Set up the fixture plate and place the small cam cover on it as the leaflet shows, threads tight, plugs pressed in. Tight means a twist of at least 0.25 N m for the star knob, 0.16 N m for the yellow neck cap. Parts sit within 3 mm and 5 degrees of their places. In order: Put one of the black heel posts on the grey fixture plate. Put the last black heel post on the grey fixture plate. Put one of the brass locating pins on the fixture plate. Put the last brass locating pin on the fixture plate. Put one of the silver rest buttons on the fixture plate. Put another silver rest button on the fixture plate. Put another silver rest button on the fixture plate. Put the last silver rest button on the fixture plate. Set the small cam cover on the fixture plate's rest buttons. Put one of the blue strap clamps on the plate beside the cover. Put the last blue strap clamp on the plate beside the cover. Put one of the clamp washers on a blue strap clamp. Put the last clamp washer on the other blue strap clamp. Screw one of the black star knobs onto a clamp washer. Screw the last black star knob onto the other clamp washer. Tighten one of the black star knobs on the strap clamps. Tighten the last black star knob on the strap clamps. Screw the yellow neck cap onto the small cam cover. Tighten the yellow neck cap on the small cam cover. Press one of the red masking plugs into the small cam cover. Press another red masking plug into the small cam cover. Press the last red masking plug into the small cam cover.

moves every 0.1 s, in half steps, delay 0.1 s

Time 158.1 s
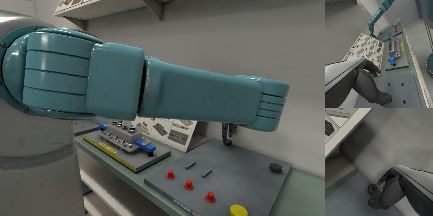C515 R574571427500600500559500581028t515516625i515576625m506544575e550516335 L403536473500600500401500511065t515493625i521413625m504413625e332512433

R488502493500440500500
R501506505500438500500
R513508517500438500500
R519506523500442500500
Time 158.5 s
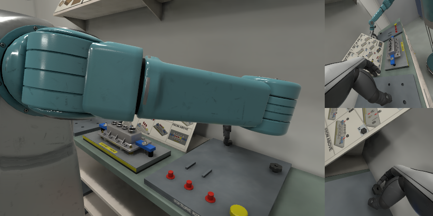C515 R572571425500600500518500598028t515516625i515576625m506544575e550516332 L403536472500600500401500511065t515493625i521413625m504413625e332512433

R518506522500448500500
R512504516500462500500
R508502509501476498500
R505502503499488497500
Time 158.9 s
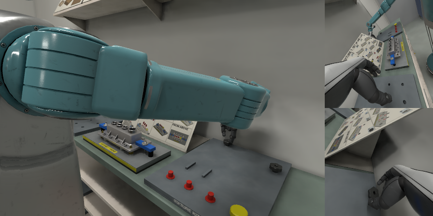C515 R575573429499600500481500598028t515516625i515576625m506544575e543518348 L403536473500600500401500511065t515493625i521413625m504413625e332512433

hold
hold
R502500501500500500500
hold
